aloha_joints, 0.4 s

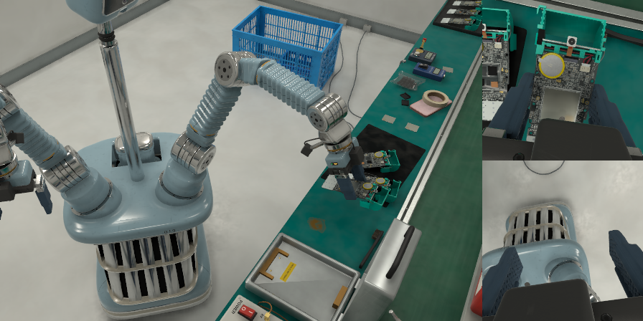R joints -22 9 2 71 -20 108 19, 425 -202 170, 0 0 -100, 0 -100 0, 94. L joints -42 -1 -69 81 -29 62 20, 439 580 92, 34 35 -87, 72 -70 0, 59. Torso joints 251. Camera 1104 127 894, -70 16 -69, 21 98 1
[-0.738, -0.021, -1.202, 1.422, -0.505, 1.076, 0.353, 0.63, -0.376, 0.158, 0.036, 1.232, -0.343, 1.879, 0.328, 1.00, 0.251]

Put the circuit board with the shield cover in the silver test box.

[-0.732, 0.167, -1.133, 1.397, -0.395, 1.069, 0.464, 0.52, -0.376, 0.157, 0.036, 1.233, -0.342, 1.880, 0.328, 1.00, 0.251]
